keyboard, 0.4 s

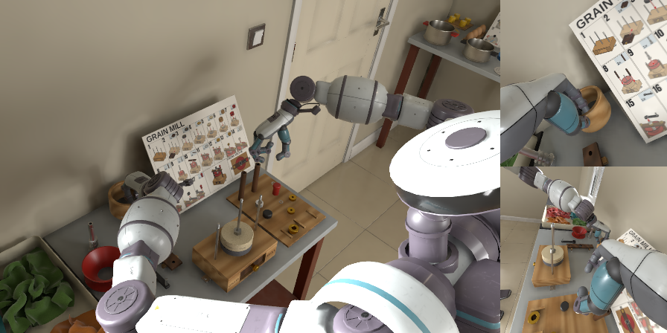R 169 990 1189, 9 95 -29, -95 0 -31, 22, tips 24 28 134, 25 87 136, 9 54 93. L -247 1136 1106, -17 97 17, 70 24 -67, 7, tips 21 -44 152, 32 -69 154, 6 -72 154. Base. Camera 1992, 7 65 76, 99 -11 0

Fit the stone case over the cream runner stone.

L> r83 x7
